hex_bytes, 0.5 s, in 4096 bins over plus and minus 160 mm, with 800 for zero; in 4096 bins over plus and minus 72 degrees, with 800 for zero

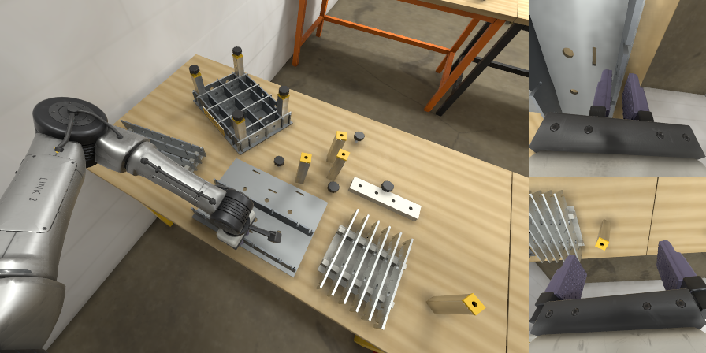R 539 393 53, 0 100 0, 92 0 -39, 94. L -70 635 177, 0 100 0, -49 0 -87, 18. Base. Head 23 60. Camera 703, 0 87 50, 100 0 0

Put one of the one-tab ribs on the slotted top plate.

8008008008008008000002E06EC69E8068047CECF1800800800800800
